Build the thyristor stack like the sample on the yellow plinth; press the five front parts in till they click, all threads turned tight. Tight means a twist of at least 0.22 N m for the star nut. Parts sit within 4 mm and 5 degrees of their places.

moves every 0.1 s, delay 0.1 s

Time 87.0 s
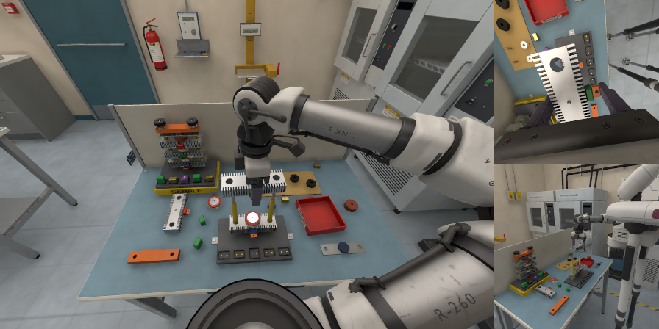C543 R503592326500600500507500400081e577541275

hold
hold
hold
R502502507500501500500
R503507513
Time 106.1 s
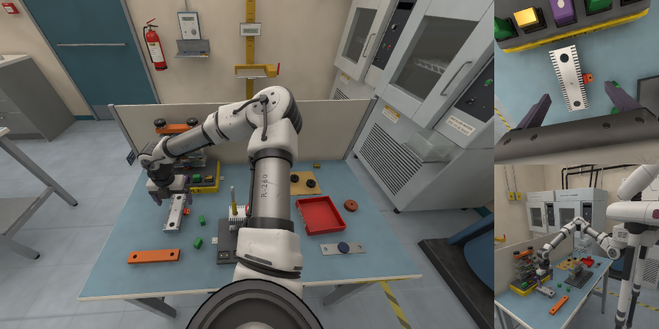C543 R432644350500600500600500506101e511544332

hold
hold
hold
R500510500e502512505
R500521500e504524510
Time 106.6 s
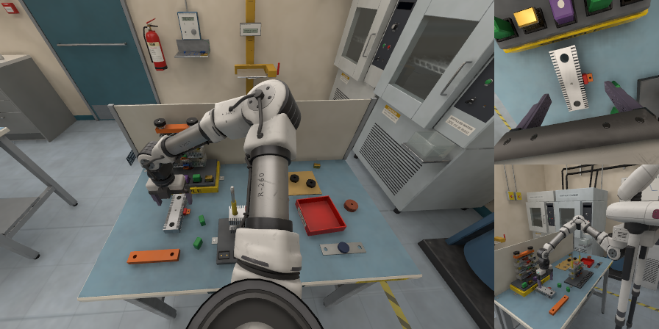C543 R432644350500600500600500506101e510541330

R501532500e506536513
R500535500e505534511
R500530500
R499521500
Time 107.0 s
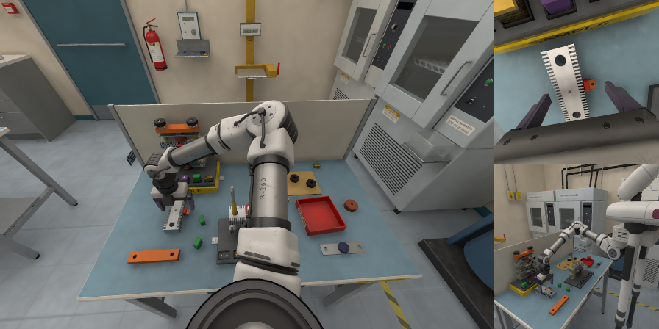C544 R432656350500600500600500505101e511554335

R499511500
hold
hold
hold
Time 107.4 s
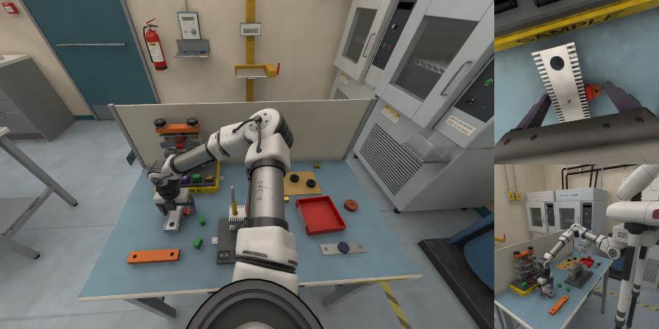C543 R432662350500600500600500506101e510558336

hold
R500500500500500501467
hold
R500500500500500500500
R500500500
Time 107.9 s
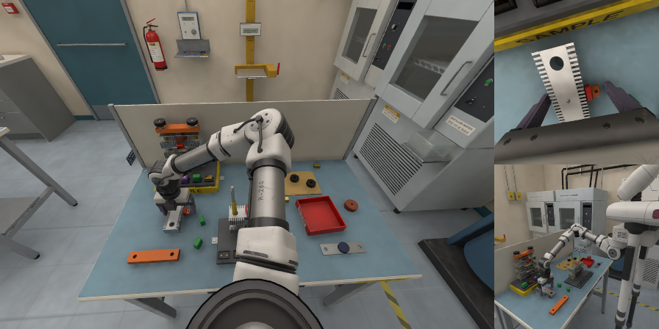C543 R432662350500600500600500506097e511558336

hold
hold
R501498500
R501489500
R500475500
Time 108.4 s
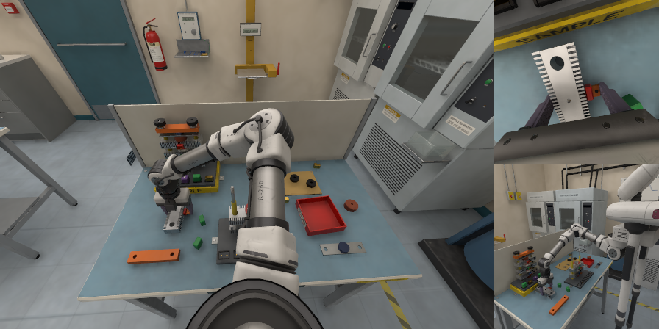C543 R432661350500600500600500506081e511558336

R499456499e511481493
R499442498e518487493
R502435499500501500500e523494494
R506435498500503500500e524500495
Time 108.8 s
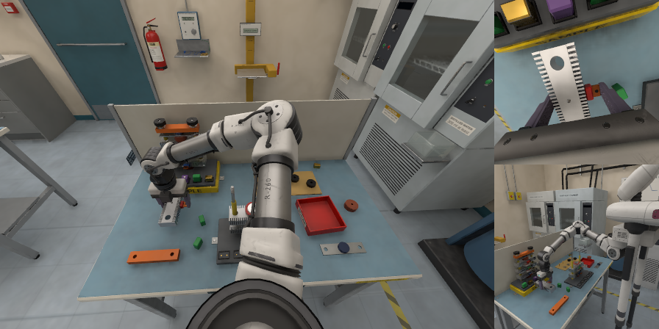C543 R432645350500600500600500506081e515552334

R514437495500509500500e526496492
R523440492500514500500e530497490
R533446490500521500500e537499487
R543454488499526500500e542492480
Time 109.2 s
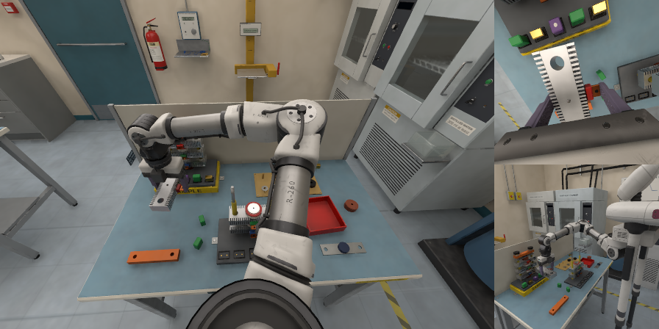C544 R438619348500600500600500493081e527550330

R551463486499531500500e547496476
R555469484500534500500e550497470
R557473483500536500500e550491462
R558475483499537500500
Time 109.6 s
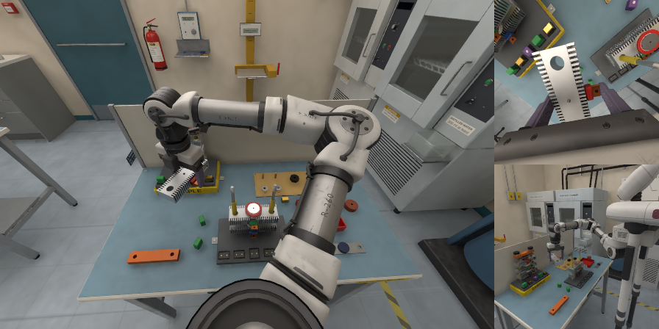C544 R458602342500600501588500452081e546549320

R559475483499537500500
R559476483499537500500
R558477483500537500500
R555480484500535500500e531493443
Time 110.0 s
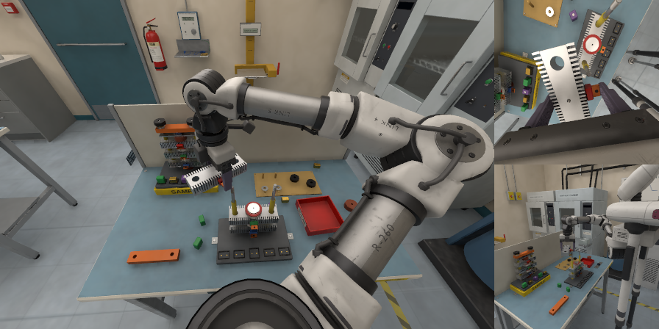C544 R483591335500600500551500414081e565542299

R546493487500529500500
R534508491499521500500
R519517496499512500500
R508518499500505500500
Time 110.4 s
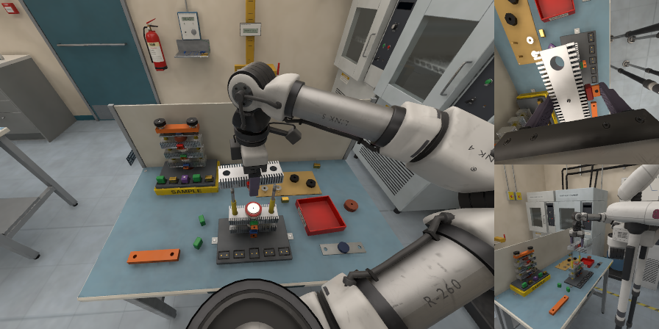C543 R503589329500600500511500401081e576541278

R502511499
hold
hold
hold
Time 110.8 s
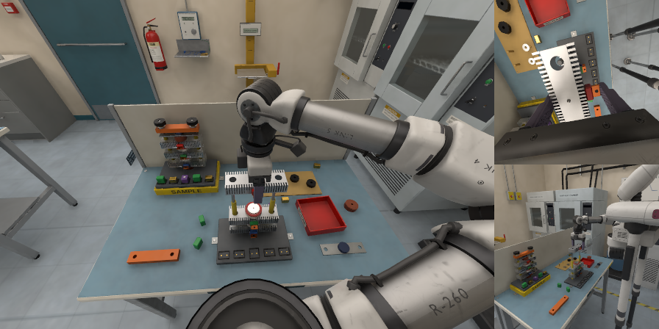C543 R505594329500600500506500400081e578543276

hold
R498508503500501500500
R497518505
R497526503
R499529500500500500500e503514507
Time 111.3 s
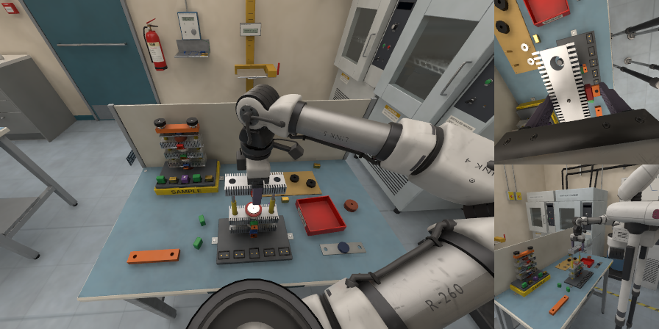C543 R504598330500600499505499400081e577544278

R500527499e503514506
R501523500
R500515500
R500508499
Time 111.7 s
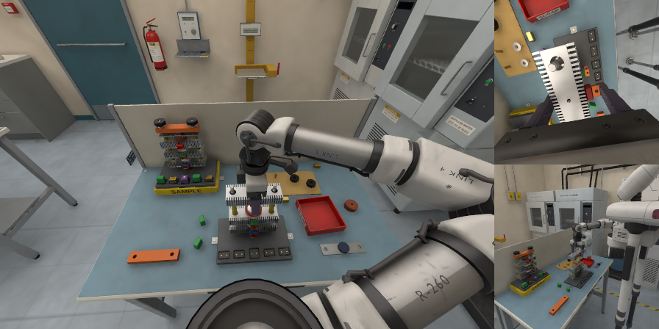C544 R504610330500600499505499400081e579549280

R500505499
R500504500
R500502500
hold
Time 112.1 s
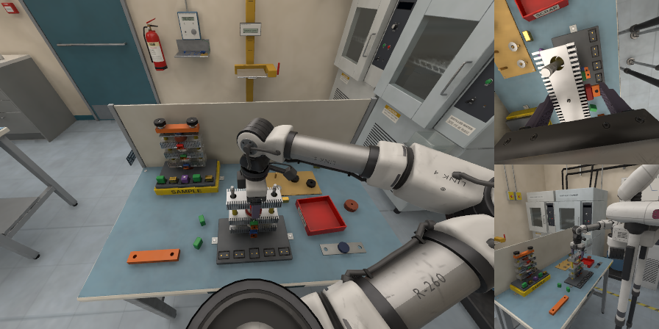C543 R504614330501600499505499400081e579550281

hold
hold
hold
R500505500
R500511501
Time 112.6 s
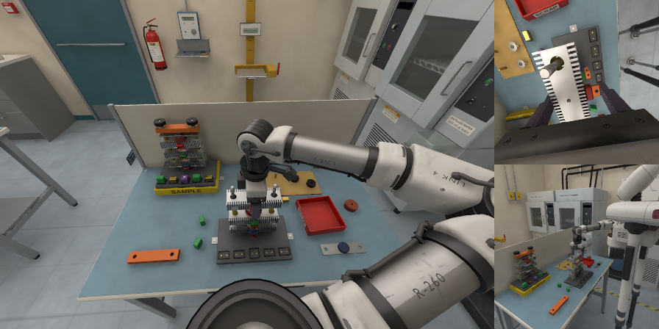C544 R504615330501600499505499400081e579550281

R500515500
R500515500
R500511500
R500507500
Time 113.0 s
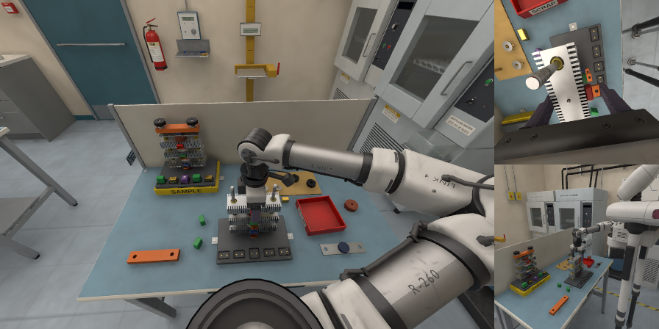C544 R504621330501600499505499400081e579553282

R500504500
R500502500
hold
hold
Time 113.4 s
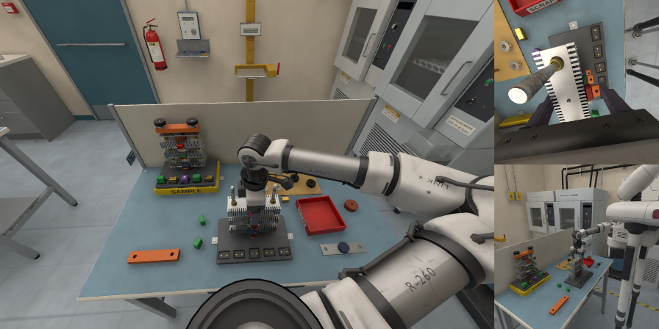C544 R504624330501600499505499400081e579554283

hold
hold
hold
R500500500500500500510
R500499500
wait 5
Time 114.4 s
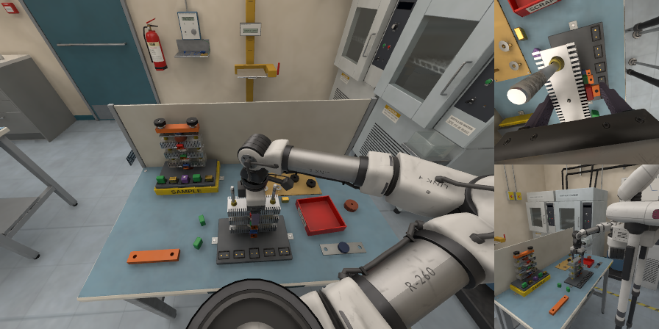C543 R504624330501600499505499400089e579554283

hold
R500488500
R502476500
R510466503500501500500
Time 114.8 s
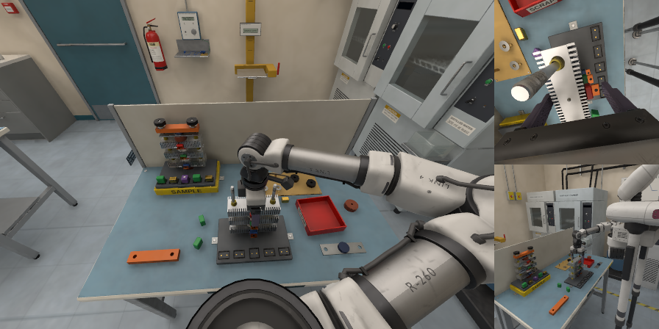C544 R504622330501600499505499400091e579553282

R521465506e505494481
R537478511500502500500
R551496515500504500500
R558511517500505500500
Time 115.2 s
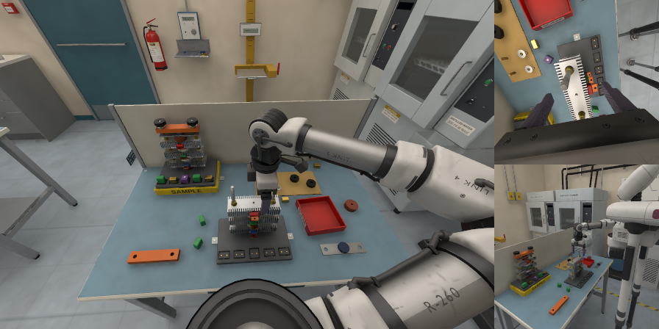C543 R513609333500600499504499400091e581550275

R560518517500504500500
R561520518501504499500
R561520518501504499500
R561521518501504499500e506519488
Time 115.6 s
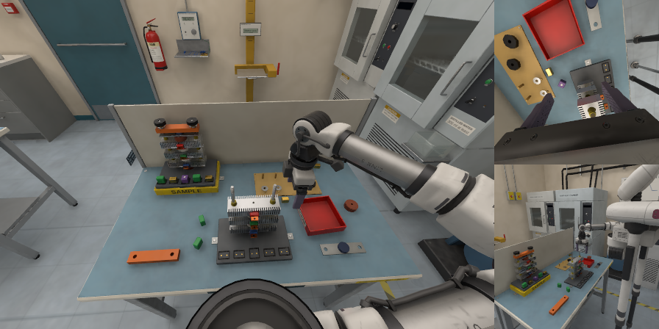C543 R538616340500600499497499400091e586557263

R561521518501505499500
R561521518501505499500
R561521518501504500500
R562521518501504499500
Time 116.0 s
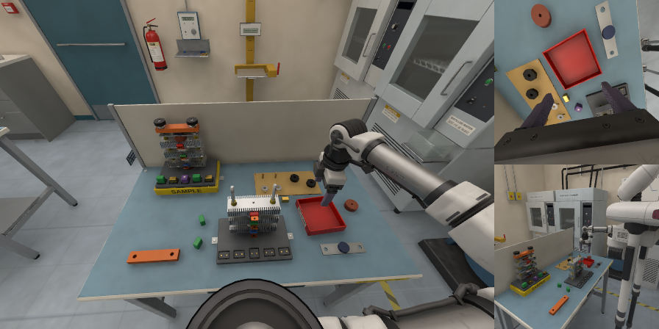C543 R563624347500600500490500400091e588564260

R562521518500504499500
R561521519501504499500
R558523519501505499500
R549531515501504499500
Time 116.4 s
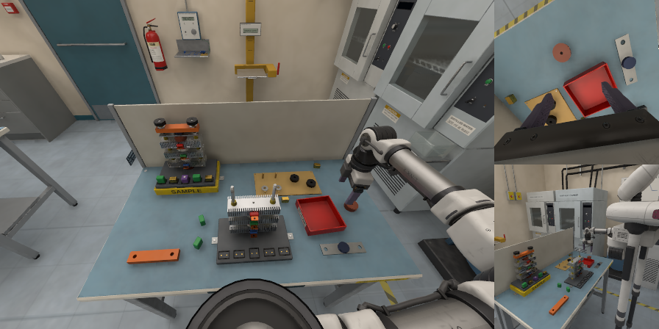C543 R589634354499600500484500401091e588570263

R536539511
R519536507501501499500
R507526504
R501514502
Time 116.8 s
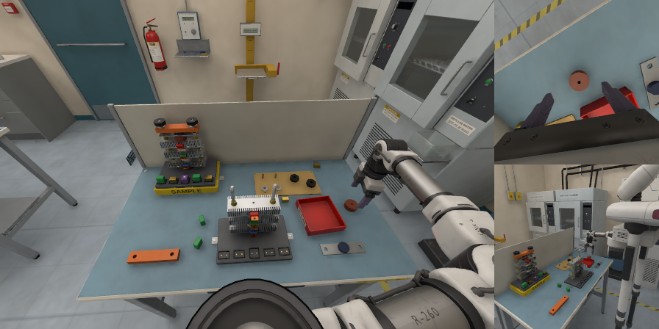C544 R605648358499600500480500402091e588578269

hold
hold
hold
hold
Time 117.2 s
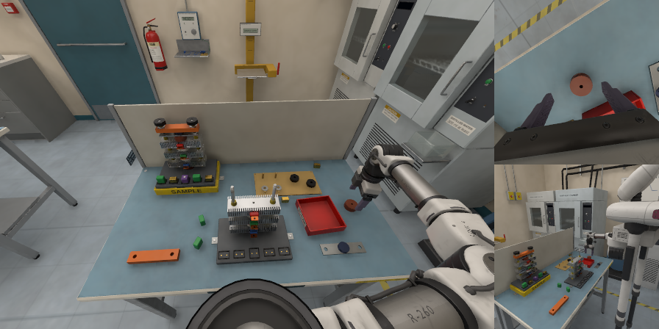C543 R605652358500600500480500402091e588580270

R498505497499500500477
R497510495
R497517495
R498520497
R499518499
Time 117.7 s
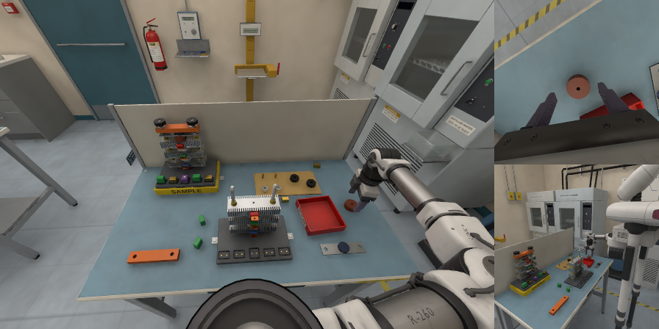C543 R604656357500600500480500402071e588582269

R500512500
R500506500
hold
hold
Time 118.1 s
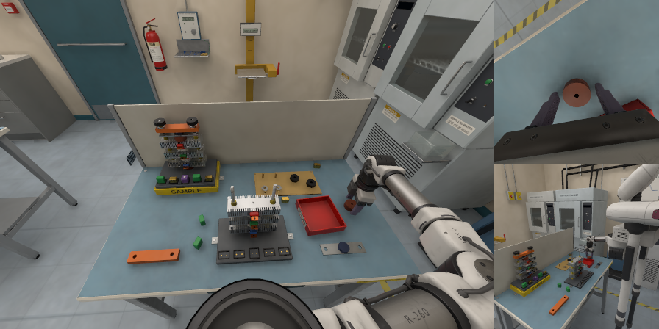C543 R604661356500600499480499402068e588584269

R500500500500500500467
hold
hold
hold
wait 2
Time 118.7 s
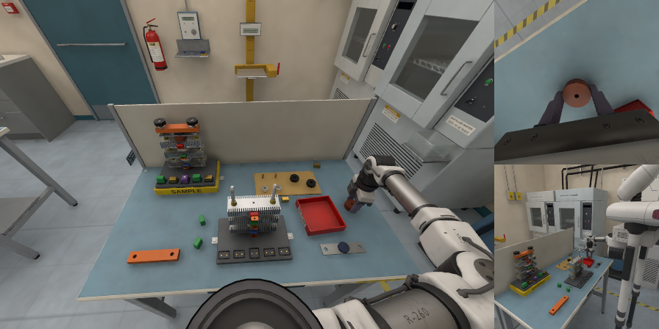C543 R604661356500600499480499402047e588584269

R499498500
R499488500
R499475499
R494459498e502483493
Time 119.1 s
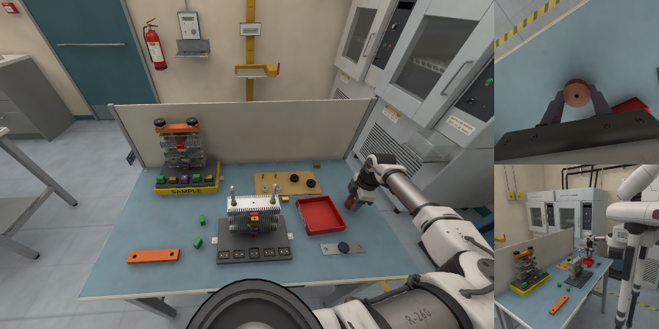C544 R604658356500600500480500402046e588583269

R488448497e501475491
R478444495e501472491
R468447492e500470488
R458452490e500473487
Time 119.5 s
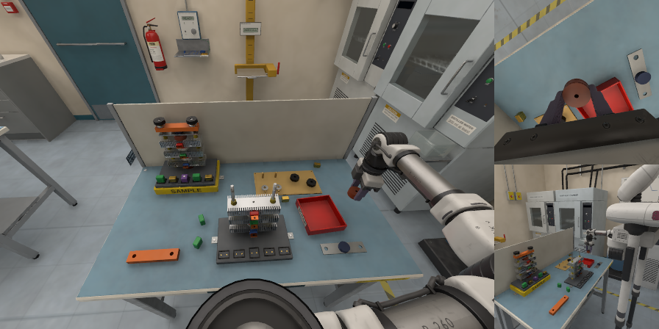C544 R597636355500600500480500402046e588574265

R451461487e499479489
R447465488e498480491
R445469487e497480493
R443470486
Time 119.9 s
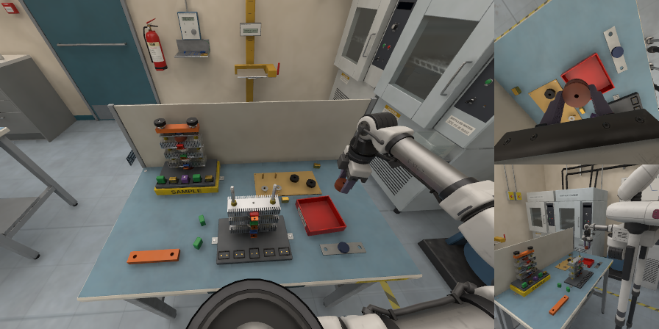C543 R577619350501600500480501402046e588564260

R443470486
R443470487
R443470487499500501500
R443470486
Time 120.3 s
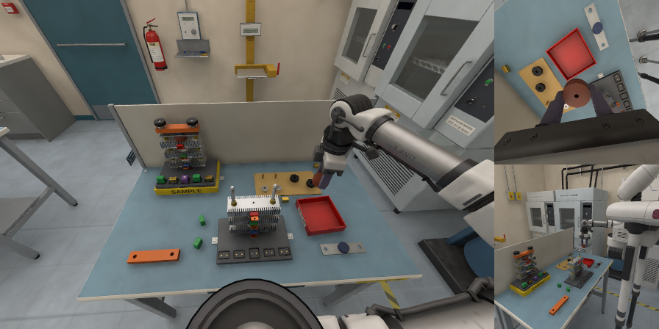C543 R553606345501600501480501402046e586554260

R443470486
R443470487
R443471487e487479518
R442478487e491494527
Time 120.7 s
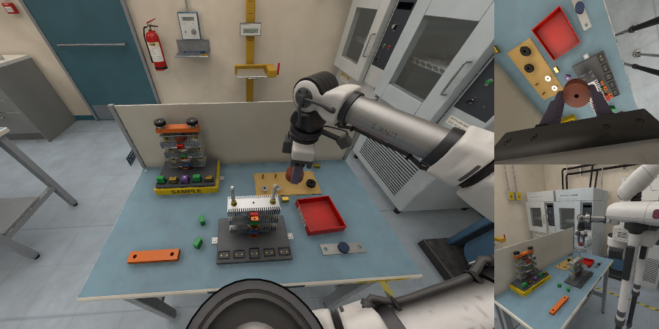C543 R529593339501600500480501402046e581543264

R443489487e491500533
R452510489e492501528
R463530492
R478546495500501502500
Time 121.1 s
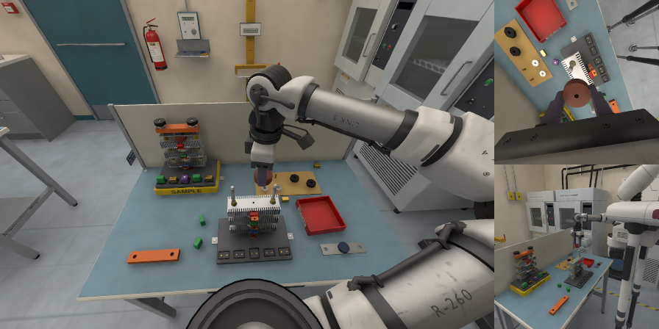C543 R508592334501600500480501402046e577541276

R490550498
R497541499500500501500
R499527500e503513507
R500513500
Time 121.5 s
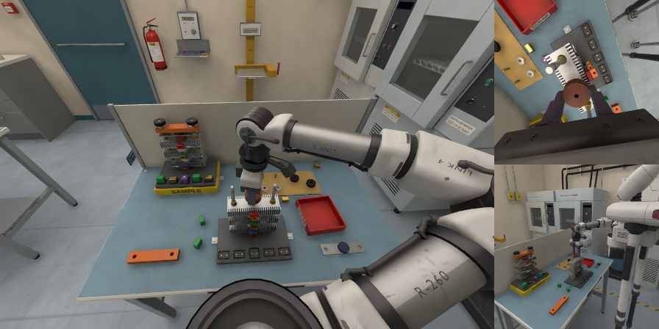C544 R503610333500600500480500402046e577545281

hold
hold
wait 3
R501502501
R501504501
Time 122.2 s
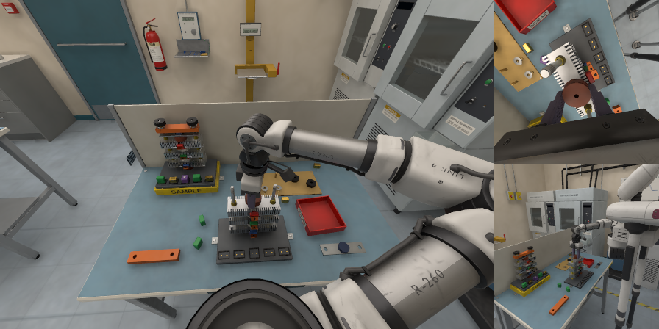C543 R503613333500600500480500402046e578548282

R501505501
R500506500
R500506500
R500506500
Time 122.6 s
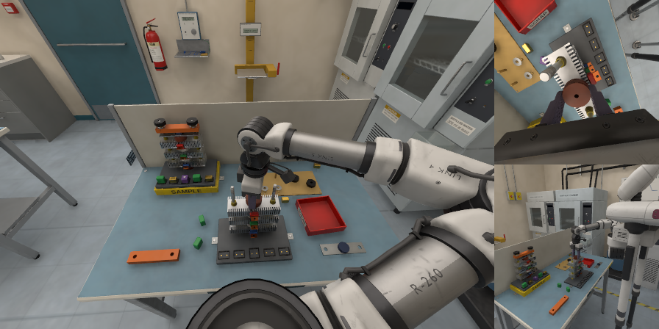C543 R504615333500600500480500402046e578549282

hold
hold
R500501500499500500500
hold
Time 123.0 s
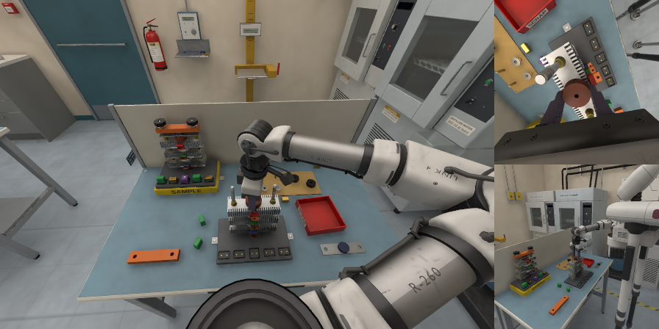C543 R504616334500600500480500402046e578549283

hold
R500500500500500500511
hold
hold
hold
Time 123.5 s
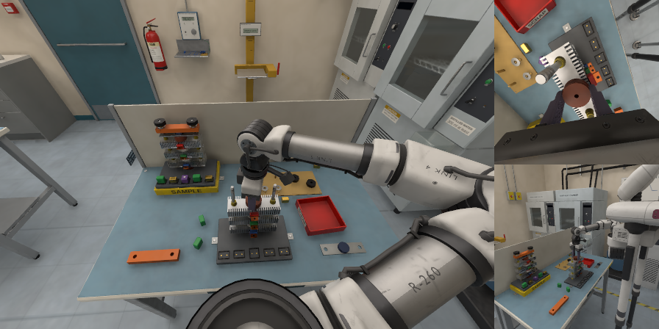C543 R504616334500600500480500402047e578549283

hold
hold
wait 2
R500488500
R500475499
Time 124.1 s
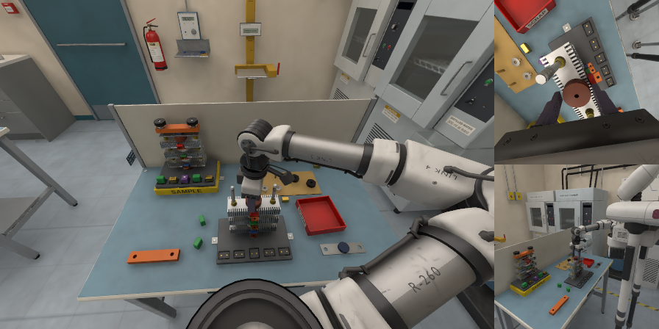C543 R503616333500600500480500402057e578549283

R503459499
R508449498500499500500
R519452496500498500500e504491478
R531465493499497500500e510502472
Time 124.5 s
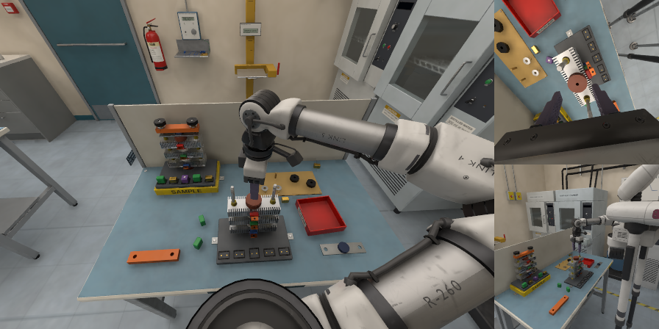C543 R506598333500600500481500402057e577543278

R546488491499496500500e517515464
R555509489500495500500e520526457
R558523488500494500500e519533455
R557529488500494499500e516536456
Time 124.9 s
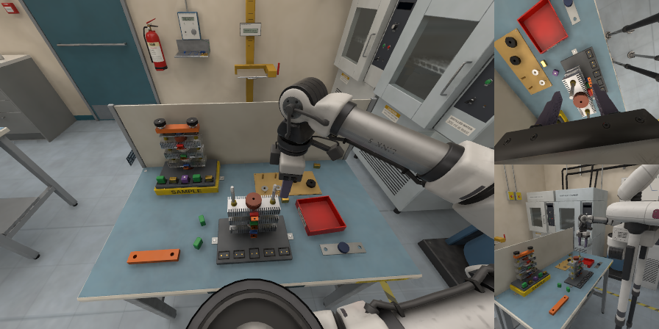C543 R526595329499600500487500401057e583548263

R557532488500494499500e511534457
R557533488500495499500e507531457
R556532488500495499500e503529462
R556532489500495499500
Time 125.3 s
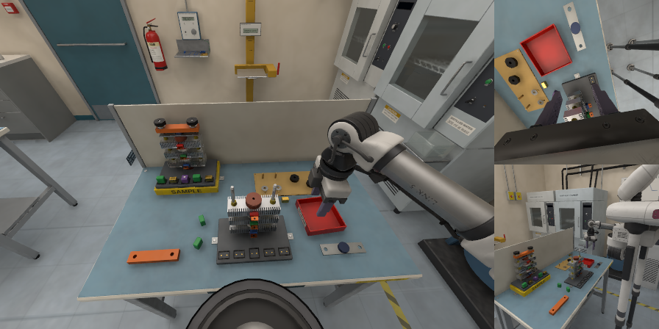C543 R550609323499600500495500400057e588563245

R554536489500495499500
R551540490501495499500
R544547492501495499500
R536553493500497499500
